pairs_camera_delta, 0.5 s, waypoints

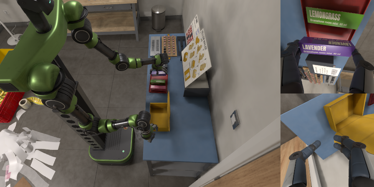R 91 262 1179, 41 22 89, 26 -96 12, 33, tips 0 -26 145, 12 24 146, -12 24 146. L 167 -192 1630, 21 37 91, -98 2 22, 126, tips 0 73 145, 12 -74 146, -12 -74 146. Base. Camera 2155, -9 -54 -83

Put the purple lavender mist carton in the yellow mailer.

R: position x=+0 y=+0 z=+0 grip=+1 thumb thumb_x=+0 thumb_y=+0 thumb_z=+0 index index_x=+0 index_y=-1 index_z=+0 middle middle_x=+0 middle_y=+0 middle_z=+0 | L: position x=-67 y=+14 z=-56 rotation rx=+5.9 ry=+15.3 rz=+26.8 grip=-10 thumb thumb_x=+0 thumb_y=-10 thumb_z=+3 index index_x=+0 index_y=+10 index_z=+3 middle middle_x=+0 middle_y=+8 middle_z=+3 | base forward=+0 left=+0 turn_left=+0.0
